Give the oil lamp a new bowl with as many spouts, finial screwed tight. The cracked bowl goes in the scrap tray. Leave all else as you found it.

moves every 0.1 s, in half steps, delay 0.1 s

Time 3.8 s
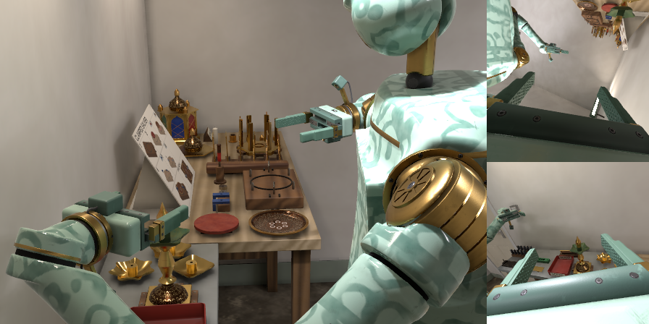C518 R523580566408507462462497592110e616620547 L462580460542507590410497543110e495609379

hold
B500498500
B499492498
B497483497
B495475496
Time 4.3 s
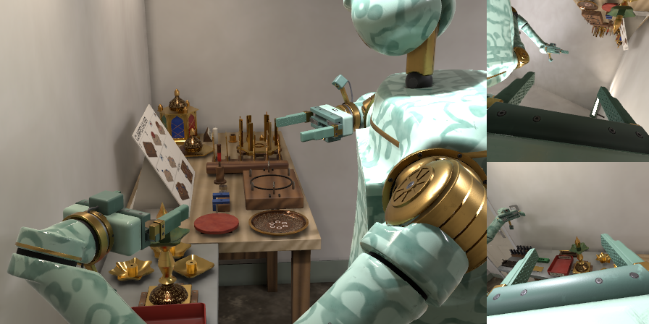C518 R523580568408507463462496593110e616620548 L462580462543506590410497543110e495609381

B494468494
B494463493
B493459492
B492456492
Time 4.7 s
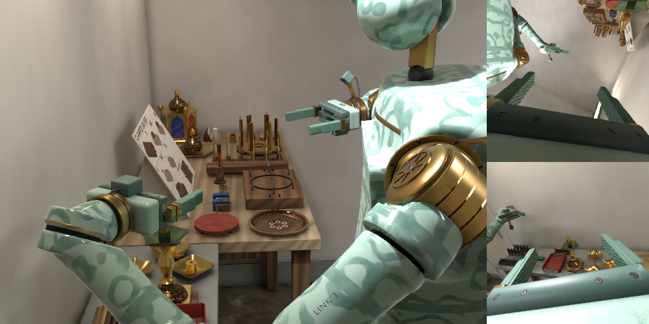C518 R530580583407507464464497593110e622620560 L467580478544507589411497545110e498609395

B492454492
B492454492
L500500500 B493457492
B493461493
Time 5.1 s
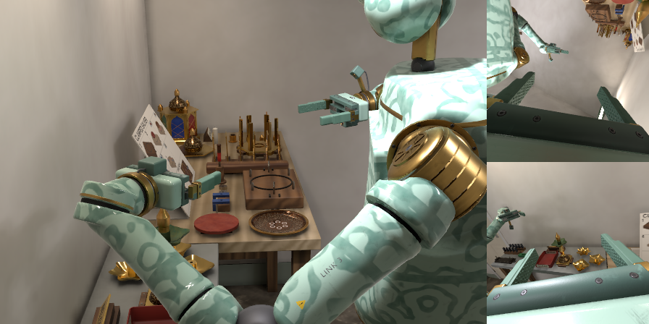C518 R540581603406507466466497594110e631620577 L474580500547507588412497547110e502609415

B494466494
B495473495
B497480496
B498487497
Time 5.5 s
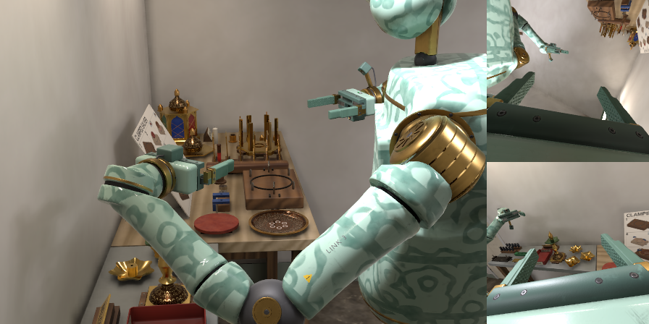C518 R546581617405507468468497595110e637620591 L479580515548507587413497548110e506609431

hold
hold
hold
hold
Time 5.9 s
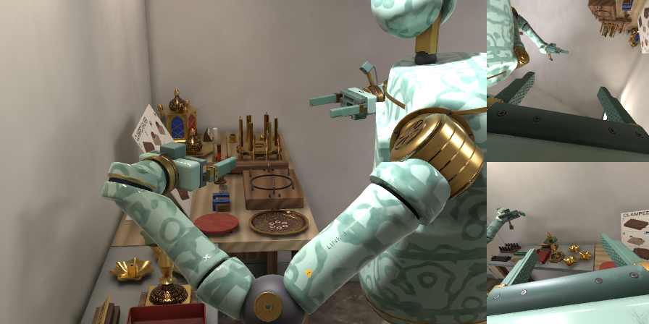C518 R547581619405507468468497595110e639620593 L480580517548507587413497549110e507609435

hold
hold
hold
L497504504496500510500
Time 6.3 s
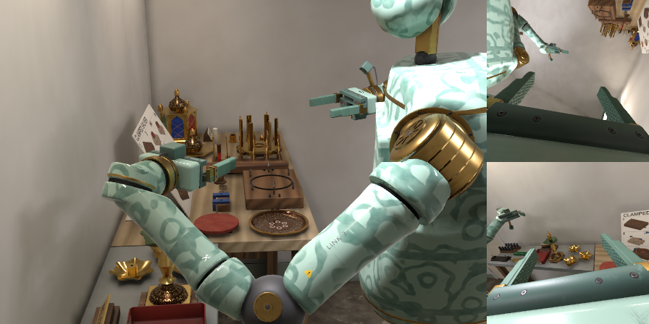C518 R547581619405507468468497595110e639620593 L480580517548507587413497549110e507609434

L492510513493502521495
L484520524486506538500
L476530533479508553495
L470534538473514565500
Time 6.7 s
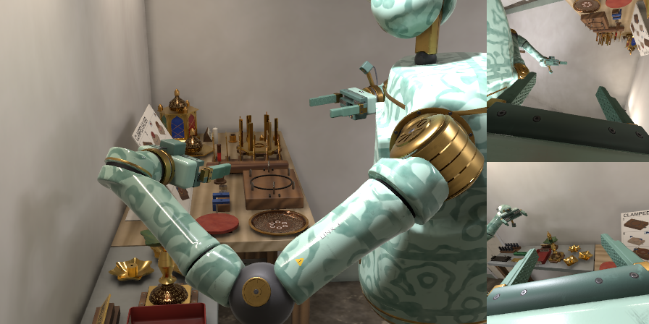C518 R547581619405507468468497595110e639620593 L477583521548523585416483552100e503604435

L467536539471518568496
L465536539469524568500
L466534537467528564496
L464532537466532561500
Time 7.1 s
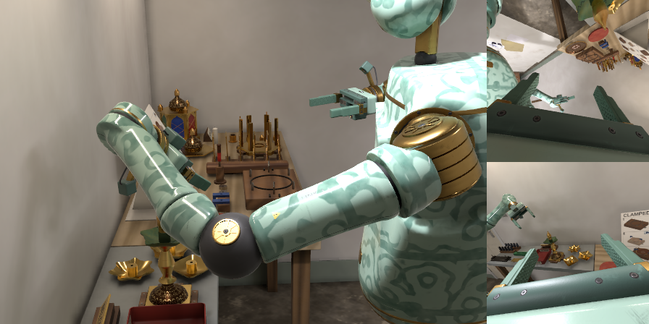C518 R547581619405507469468497595110e639620593 L470591530539562568440461570092e493588441

L464532537464536559495
L464530535463540555500
L464530533461542550496
L464528535458546546500
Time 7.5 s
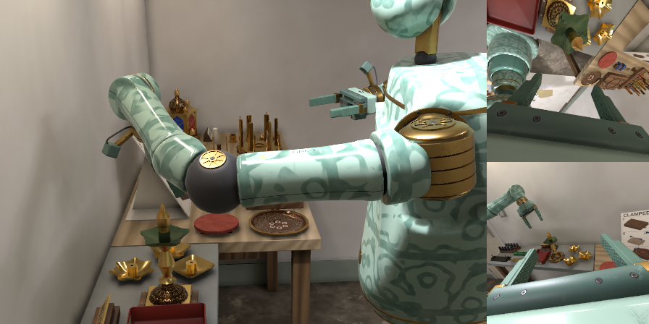C518 R547581619405507469468497595110e639620593 L462598537522590539480466592083e488569455

L464528535455546541497
L469538529460540532500
L478546521470530523500
L488542512484518514500
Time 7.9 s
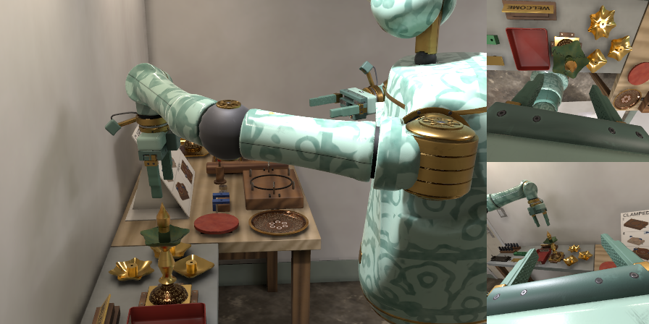C518 R547581619405507469468497595110e639620593 L455605544504600505516494598080e492556479

L497532506
L502518500
L502506500500500500500
hold
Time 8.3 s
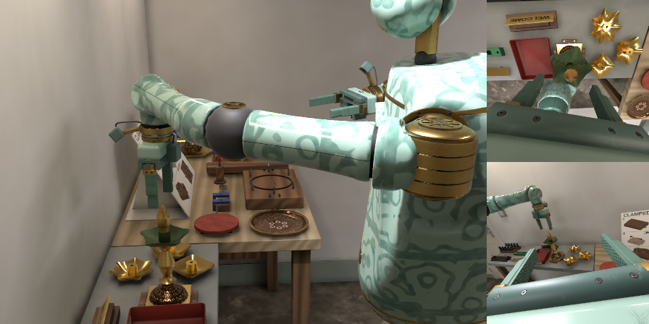C518 R547581619405507468468497595110e639620593 L454611544500600500522500598080e494558485

hold
R494502497500500498500 L502510500500498500495
R487504496501500496496 L502524502500496500481
R477510492501500494500 L501542504500496500500
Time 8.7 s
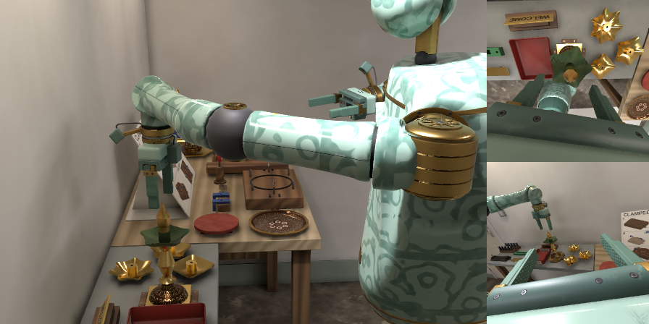C518 R546581619405508469468497595107e639620594 L454613545500600500521500598063e494559485

R465514488504500490495 L501554506500496500487e505540509
R452520484504500487500 L501556506500496500500
R440526482505500485494 L501550504502496500494
R429530478505500483500 L500538502
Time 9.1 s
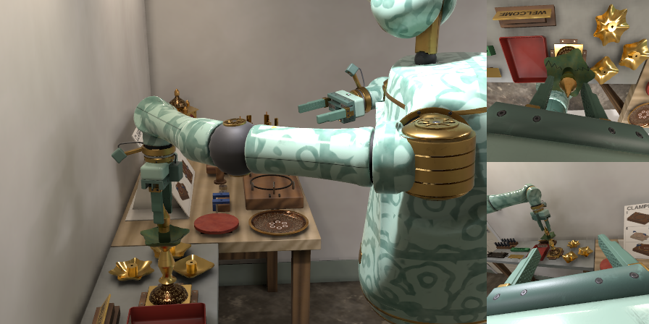C518 R538585616406516469468497595095e638618598 L454624546500600500518500598042e495566487

R422532479505502479494 L498526500
R421532477505502479500 L500516500
R421532475505502479494 L500506500500492500460
R423532475507502479500 L500500498500454500460
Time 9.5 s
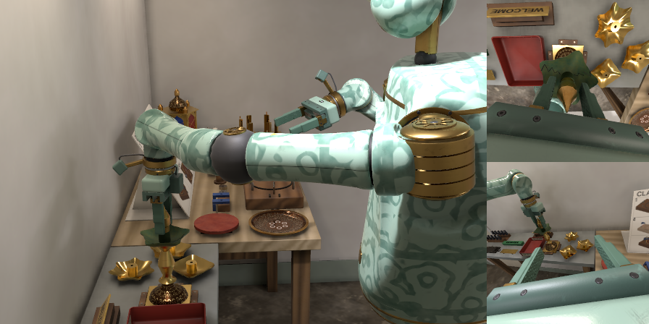C518 R521592611410530470468499595083e632615613 L454629546500600500517500599030e496570487

R423534475508502477494 L502498500500412500490
R421534477506502477500e416464580 L502498500500392500490
R421532477505500479494 L502498500500390500490
R423532477505500479500 L502498500500388500500
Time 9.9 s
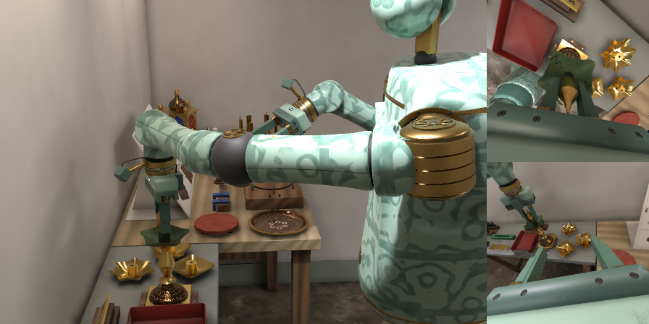C518 R504599606416546472468499595071e617607630 L454629546500600500455500589029e496571487

R425532478507502479494 L502498500502388502500
R425532478507502479500e392472531 L500498502502388502500
R425530478507502479494e385496508 L500498502502386502500
R425530478505502479500 L500498502502388502500
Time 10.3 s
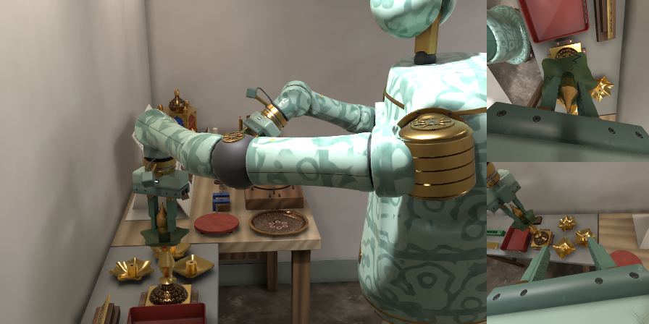C518 R487606601424560476469499595059e595599641 L454629546500600500404501527029e496572487

R423530477505502479495 L500498502502388502500e498500498
R429528478505502481500 L500498502502390502500
R436524480505502483497 L500498502502388502500
R448520481504500487500 L500498502502388502500
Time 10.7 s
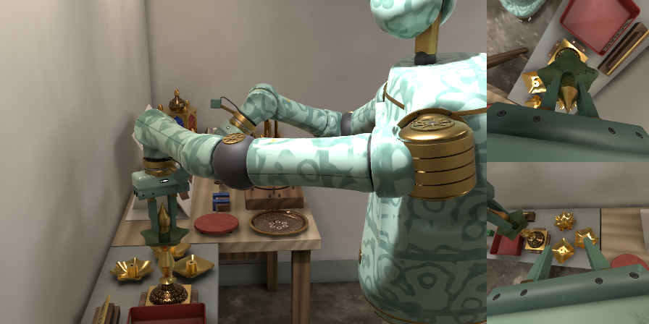C518 R472613596433572479471500596051e571601637 L454629546501600500415501447029e497572488

R460514485504500490500 L500498502501388504500e496496497
R473510492503500492500 L500498502501388504500
R485506495 L500498502500388502500
R494502499500500498500 L500498502500388502500
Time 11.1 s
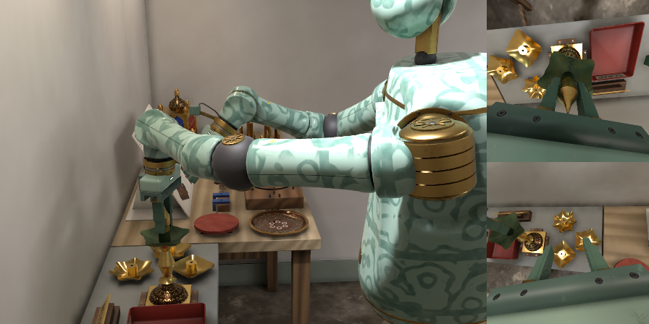C518 R464616594439577481471500596051e559600632 L454629546500600500482500402029e496572487

L500498500500388502500e500494500
L500498500500388502500
L500498500500388502500
L500498500500388502500e500498500
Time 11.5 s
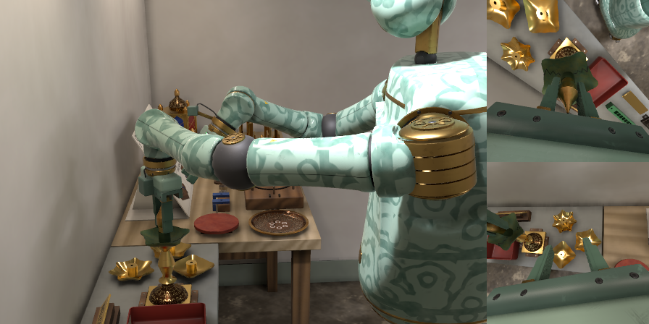C518 R463616594439577481471500596051e558600632 L454629546500600500561500421029e496572488

R500498498 L500498500502388502500
L500498500502386502500
L500498500502386502500e498502500
L500498500502388502500
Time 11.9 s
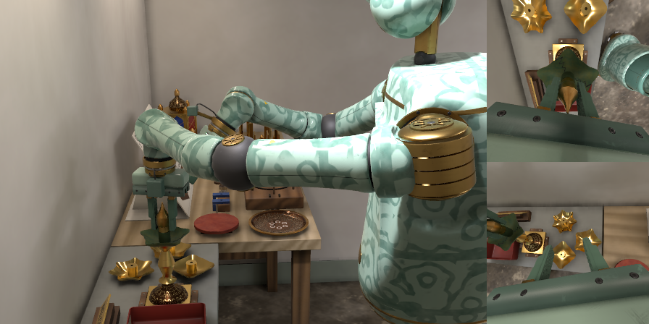C518 R463616594439577481471500596051e558600632 L454629546501600500600499492029e496573488

L500498500502388502500e496496497
L500498500502388502500
L500498500502396502500
L500498500500434502500
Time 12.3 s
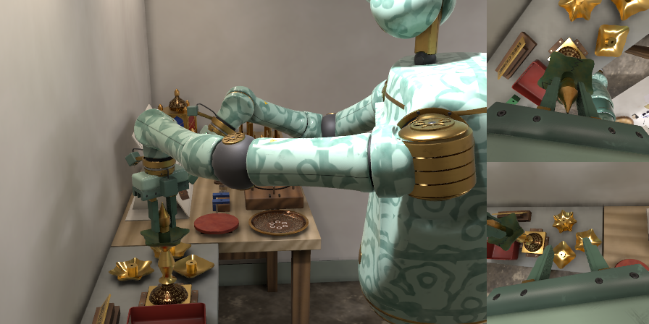C518 R463616593439577481471500596051e558600632 L454629546501600500573499568029e496572488

L500498500500476502500
hold
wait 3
L502496500
R502498500
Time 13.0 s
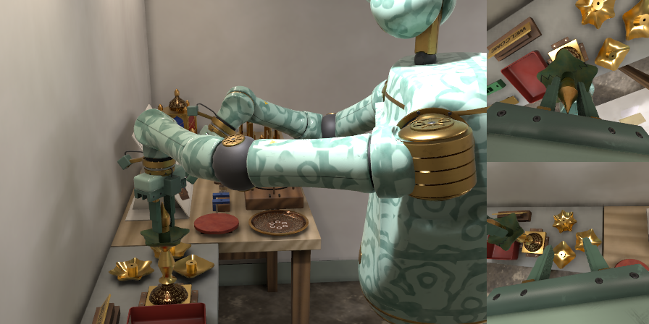C518 R463616593439577481471500596051e558600632 L454629546501600500559499581029e497573488

hold
hold
hold
L502496500500544502510
L502496500500590502500
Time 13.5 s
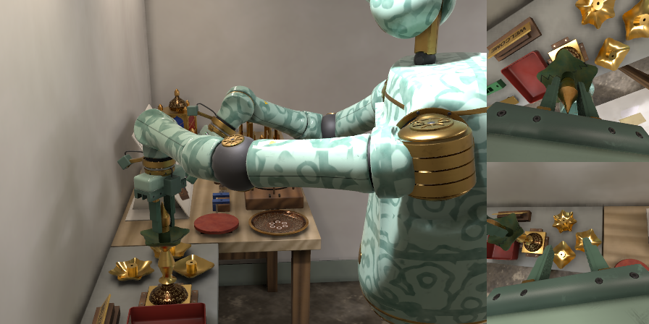C518 R463616594439577481471500596051e558600632 L454629546501600500562499579029e497573488

L502496500500610502500
L500498498500610502500
L498500498498610500500
L498500498498612500500
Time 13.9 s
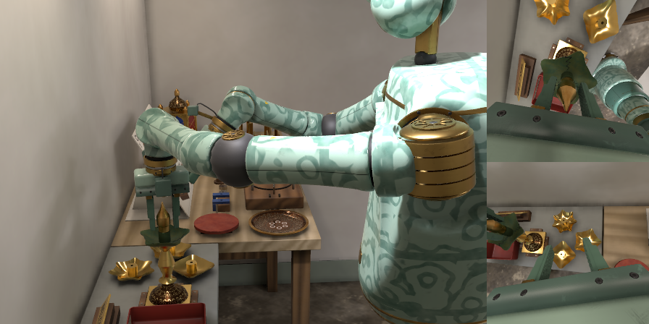C518 R463616594439577481471500596051e558600632 L454628546500600500599500510039e496571487

L502500500500610500500
L502498500500610500500
L500498498498610500500
L500498498498612500500
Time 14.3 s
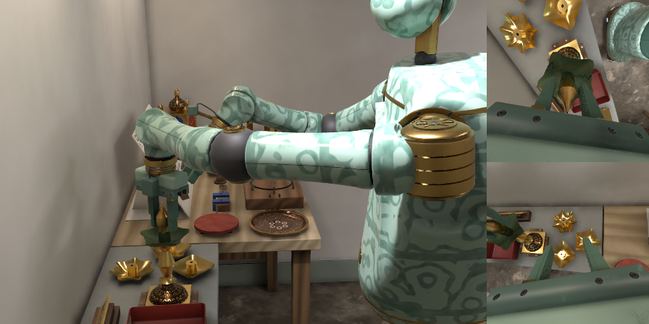C518 R463616594439577481471500596051e558600632 L454628546500600500575500434039e496569487

L500500498500612500500
L500498500500612500500
L500498500500610500500e500500502
L502500500498610500500
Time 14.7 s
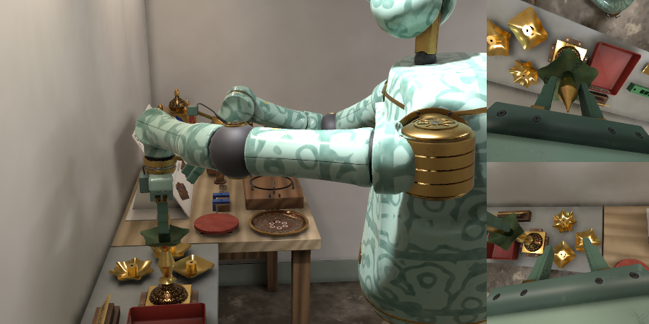C518 R463616593439577481471500596051e558600632 L454628546500600500503500400039e495567487

L502500498498610500500
L500498498500610500500
L500498498500612498500
L500500500498612500500
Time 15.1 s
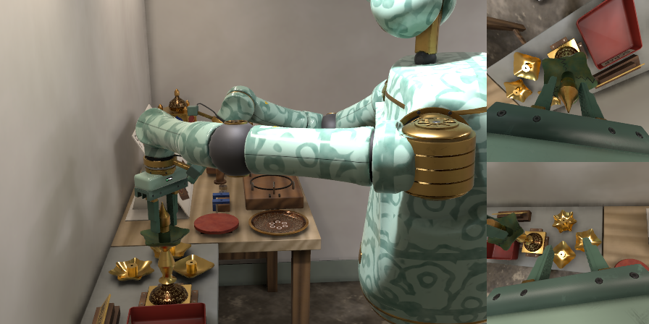C518 R463616594439577481471500596051e558600632 L454629546500600500429500430039e495566487

L502498500498610500500
L502498500500610500500
L500498498500610498500
L500500498498610498500
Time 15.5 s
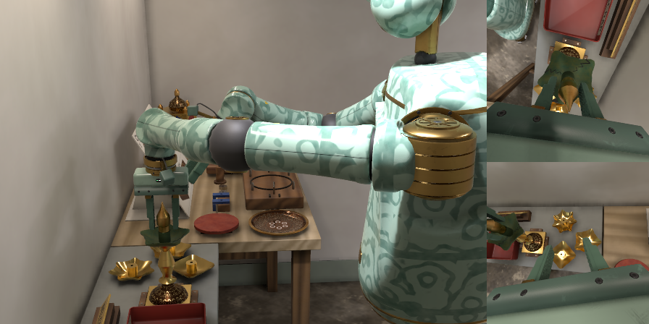C518 R463616594439577481471500596051e558600632 L454629546500600500400500505039e495565487

L502500500498610500500
L502498500500612500500
L500498500500610500500
L500498498500610500500
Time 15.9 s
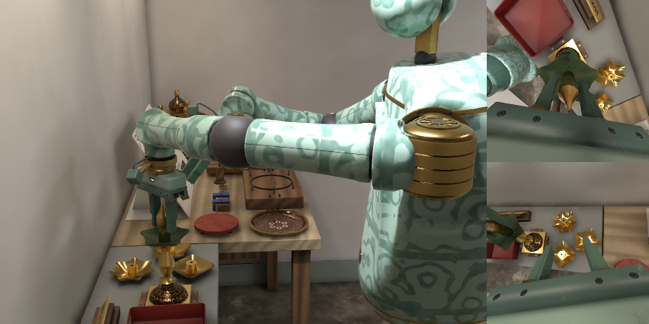C518 R463616594439577481471500596051e558600632 L454628546500600500436500577039e496563487

L502500498498610498500
L502500500498604498500
L502498500500574500500
L500498498500530500461
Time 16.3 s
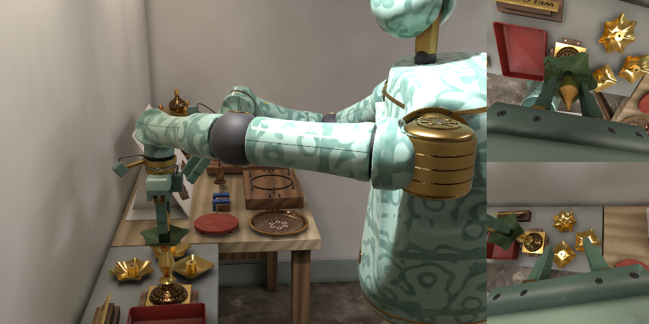C518 R463616594439577481471500596051e558600632 L454629546500600500507500600039e496562488

L500498498500468500500
L502500500500416500500e500510500
L500500498500392500500
L500500498502386502500
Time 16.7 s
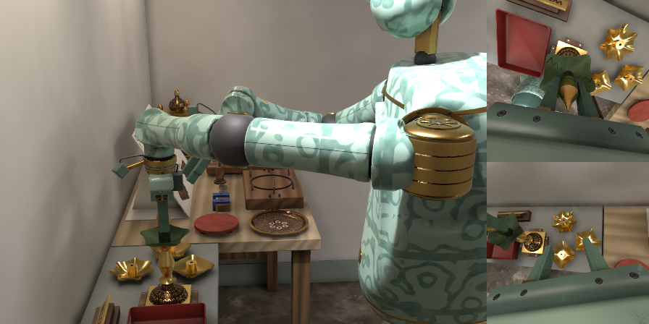C518 R463616594439577481471500596051e558600632 L454628546500600500475500597029e496563488

L500498498502386502500
L500498498502388500500
L502498498502388500500
L502498498502386502500
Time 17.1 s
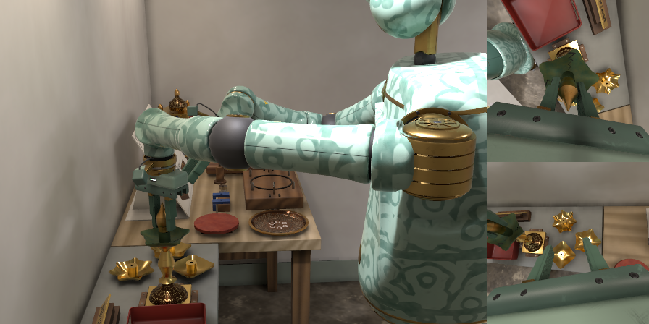C518 R463616594439577481471500596051e558600632 L454628546500600500412501547029e496564488

L502498498502386502500
L502498498502388502500
L502498498502388502500
L502498498502386502500
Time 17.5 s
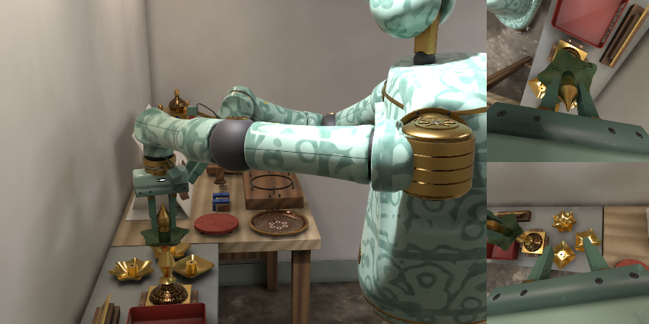C518 R463616594439577481471500596051e558600632 L454628546501600500406501466029e496565488

L502498498502386502500e497512493
L502498498500388502500
L502498498500388502500
L502498498500386502500
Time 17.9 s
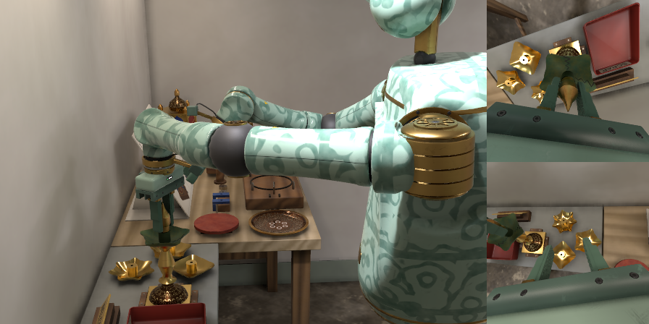C518 R463616594439577481471500596051e558600632 L454628546501600500462501407029e496567487

L504498499500388502500
L504498499500388502500
L504498499500386502500
L504498501500388502500
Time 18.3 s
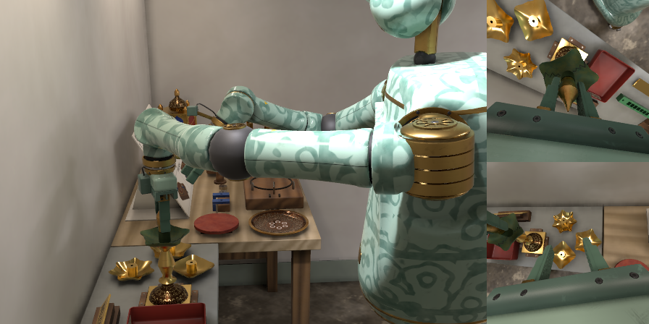C518 R463616594439577481471500596051e558600632 L454628546500600500543500410029e496568487

L504498501500388502500
L504498501502386502500
L502498500502388502500
L502498500502388502500e500516498
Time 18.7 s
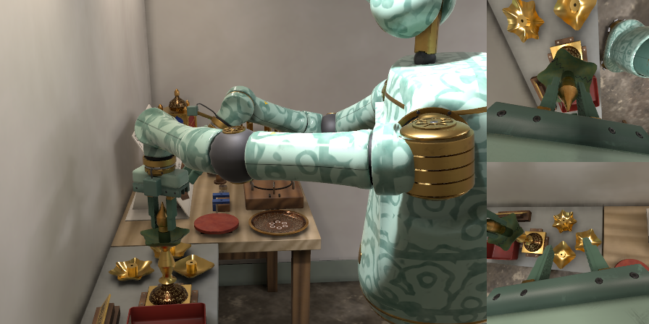C518 R463616594439577481471500596051e558600632 L454628546500600500596500471029e496569487

L502498500502386502500
L502498502502388502500
L502498502502388502500
L502498502502396502500
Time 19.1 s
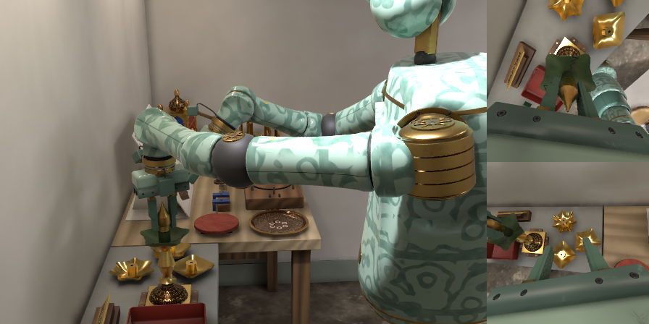C518 R463616593439577481471500596051e558600632 L454628546501600499586499552029e496571488

L502498500501434504500
L502498500502476502500
L502498500500496502500
hold
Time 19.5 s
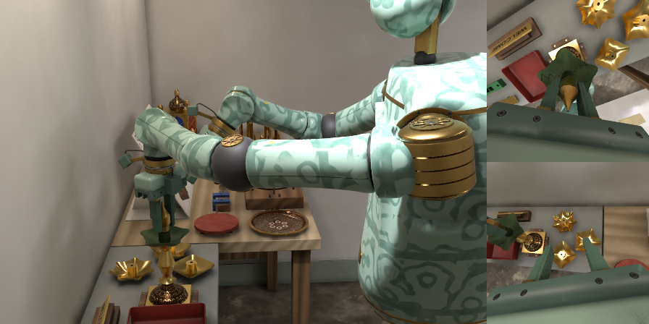C518 R463616594439577481471500596051e558600632 L454628546501600500558500581029e496573487

L502498500500508502510
L502498500500546502500
L500498500500588502500
L498498498498608500500
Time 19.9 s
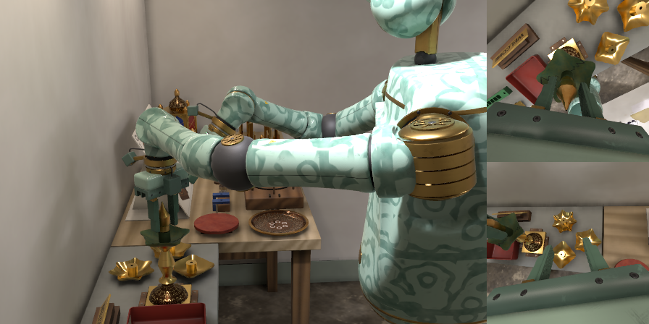C518 R463616594439577481471500596051e558600632 L454628546500600500575500566039e496573487

L500500498498610500500
L500498500500612500500
L500498500500610500500
L500498498498610500500
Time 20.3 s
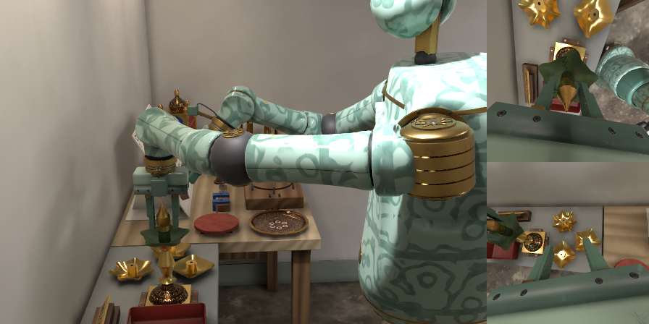C518 R463616594439577481471500596051e558600632 L454628546500600500599500489039e496570487

L500500498498610500500
L500498500500610500500
L502498500500610500500
L502500498498610500500
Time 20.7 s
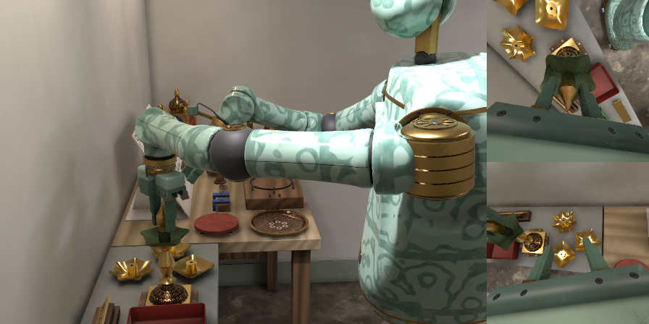C518 R463616594439577481471500596051e558600632 L454628546500600500560500420039e495568487

L500500498498610500500
L500498500500612500500e498500500
L500498500500610500500
L502500500498610500500
